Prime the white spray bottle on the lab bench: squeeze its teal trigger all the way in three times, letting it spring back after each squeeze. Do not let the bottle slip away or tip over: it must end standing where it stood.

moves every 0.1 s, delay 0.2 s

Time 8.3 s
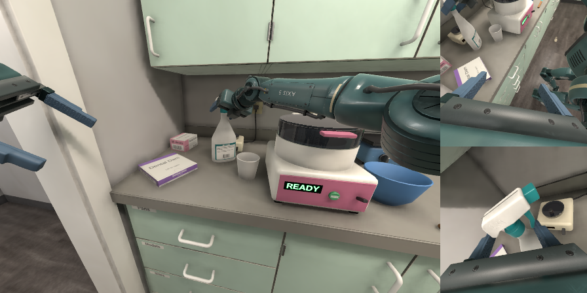C522 R502525395456541580588538530075e558511284 L439523305569568525509526404110e370545259

hold
hold
R504500502501500498519
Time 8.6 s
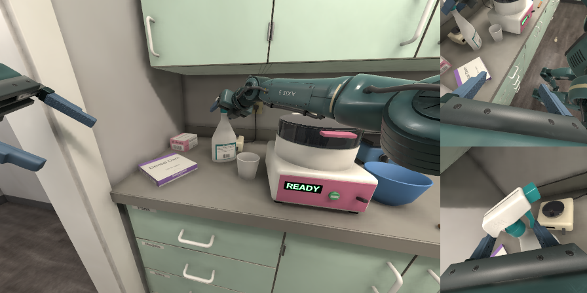C522 R502525395456541580588538530075e558511284 L439523305569568525509526404110e370545259

R507501503502500496500
R505500502502500496500
R501500500
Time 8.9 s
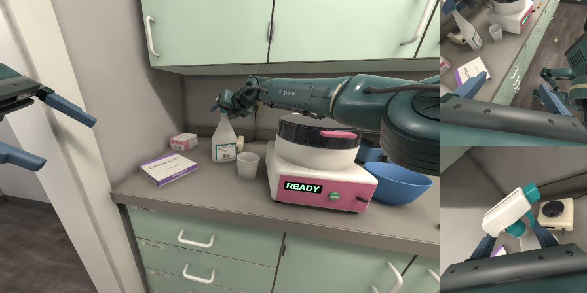C522 R502525396456541580588537530081e558511284 L439523305569568525509526404110e370545259

hold
hold
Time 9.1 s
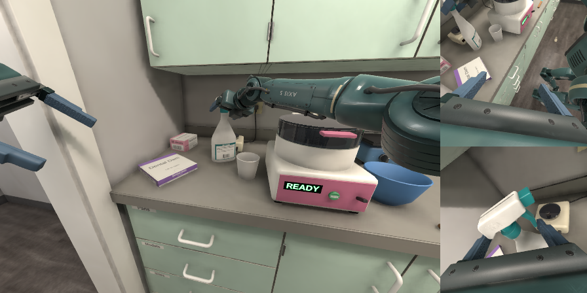C522 R504525396457541580589534530094e559511284 L439523305569568525509526404110e370545258

hold
hold
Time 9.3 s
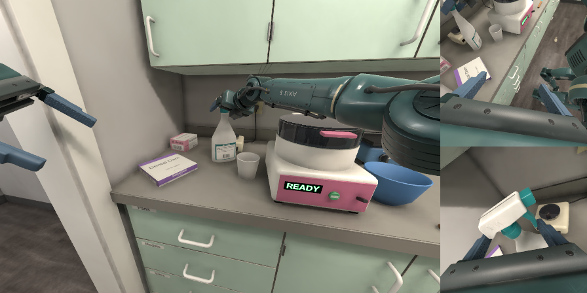C522 R504525396457541580589533530094e559511284 L439523305569568525509526404110e370545258

hold
R496500499499500503469
R494500498498500504500
R495500498499500503500
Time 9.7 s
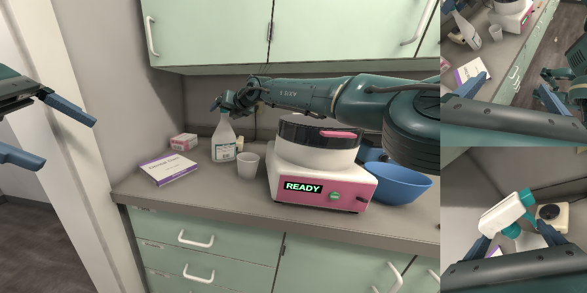C522 R504525396457541580589533530094e559511284 L439523305569568525509526404110e370545258

hold
R501500500
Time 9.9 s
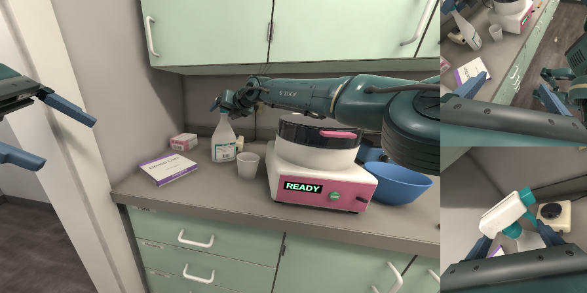C522 R502525396456541580588537530085e558511284 L439523305569568525509526404110e370545258

hold
hold
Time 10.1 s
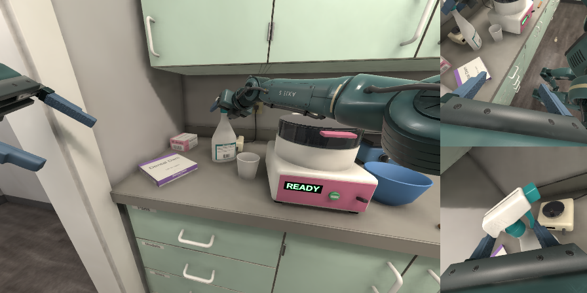C522 R502525395455541580588538530075e559511284 L439523305569568525509526404110e370545259

hold
R505501502501500497519
R507501503501500495525
R505500502
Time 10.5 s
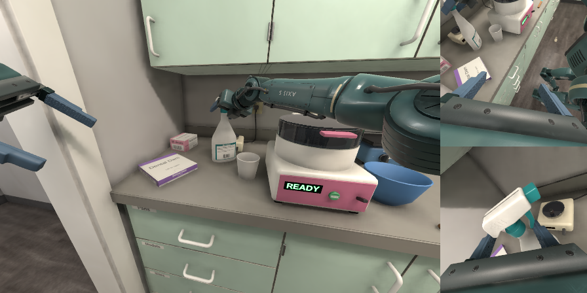C522 R502525395455541580588538530075e559511284 L439523305569568525509526404110e370545259

hold
hold
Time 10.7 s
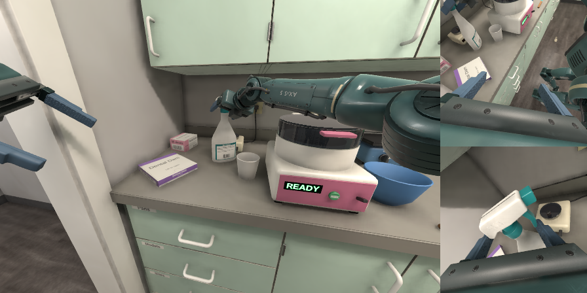C522 R504525396457541580589535530092e559511284 L439523305569568525509526404110e370545258

R501500499500501500510
R502498495
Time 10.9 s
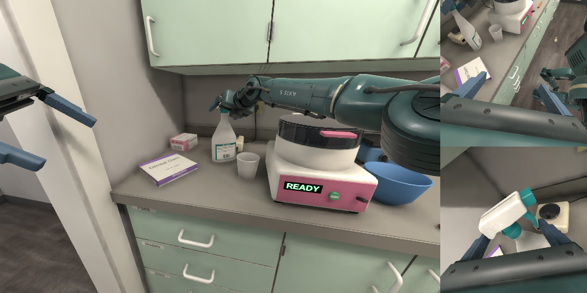C522 R504525396457542580589534530100e559511284 L439523305569568525509526404110e370545259

R505494489501500500500
R511488479
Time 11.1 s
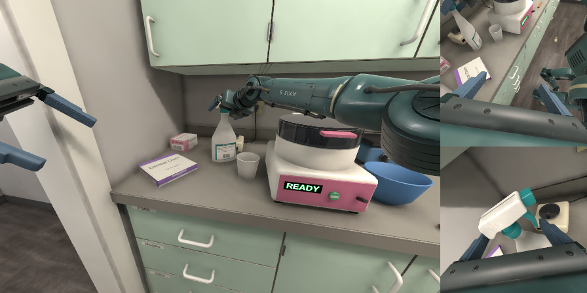C522 R504525396458542580589534530108e558511284 L439523305569568525509526404110e370545258

R516484469
R520479461
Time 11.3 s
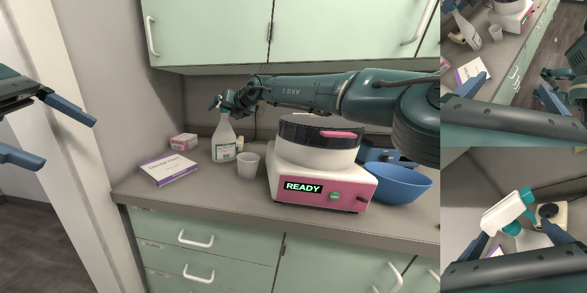C522 R505524394458541581589534530110e561508282 L439523305569568525509526404110e370545258

R522477458e526465461
R521476460
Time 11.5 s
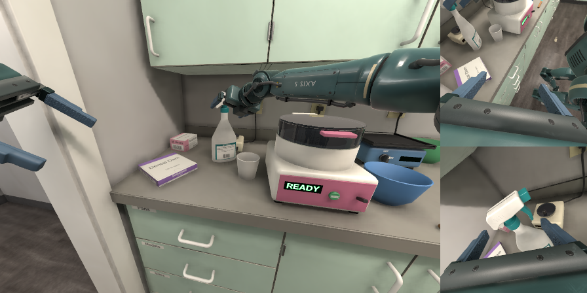C522 R508521388458541581589533530110e566501277 L439523305569568525509526404110e370545258

R518477464
R513482473
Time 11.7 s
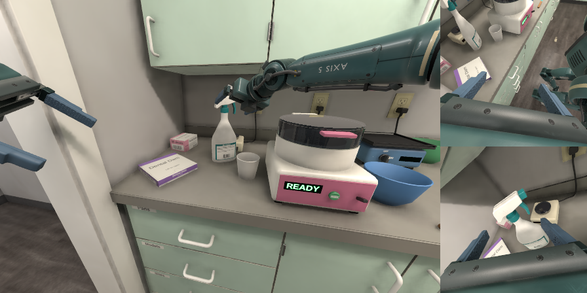C522 R513516379458541581589534530110e572494269 L439523305569568525509526404110e370545258

R509488483
R504495492
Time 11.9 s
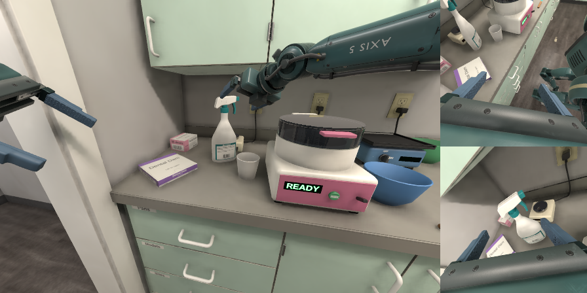C522 R517511372458541581589534530110e576489261 L439523305569568525509526404110e370545259

hold
R500500500
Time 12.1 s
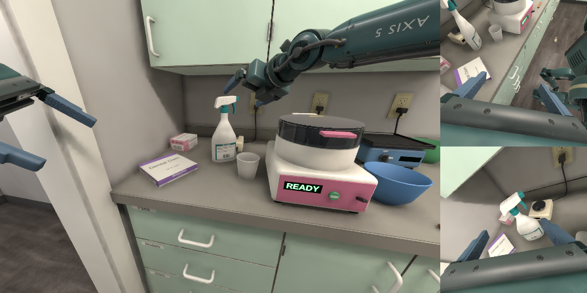C522 R519508368458541581589534530110e579487258 L439523305569568525509526404110e370545259

hold
hold
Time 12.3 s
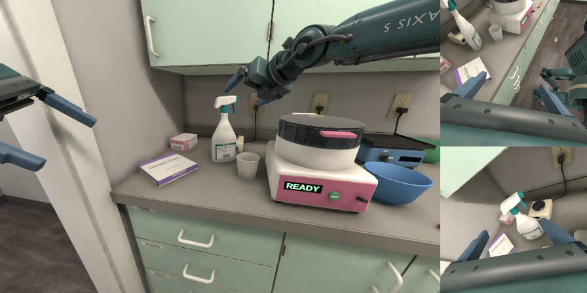C522 R519508367458541581589534530110e579487257 L439523305569568525509526404110e370545258

hold
hold
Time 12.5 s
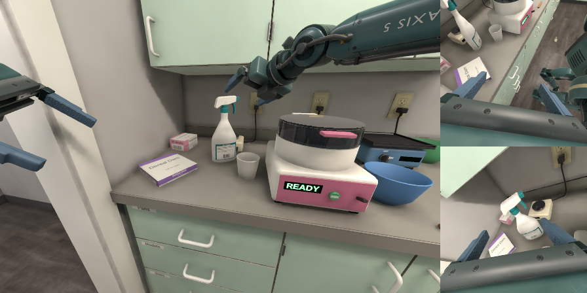C522 R519508367458541581589534530110e579487257 L439523305569568525509526404110e370545258

hold
hold
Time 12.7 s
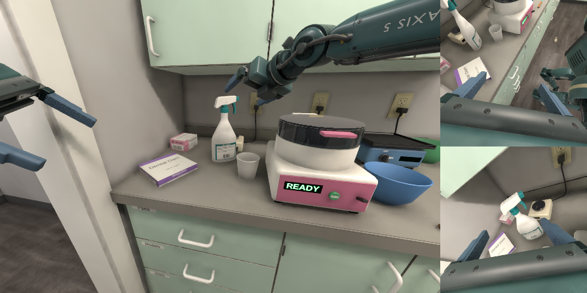C522 R519508367458541581589534530110e579487257 L439523305569568525509526404110e370545258

hold
hold
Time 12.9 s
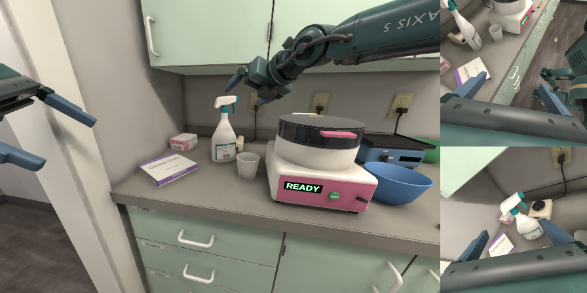C522 R519508367458541581589534530110e579487257 L439523305569568525509526404110e370545258

hold
hold
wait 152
done
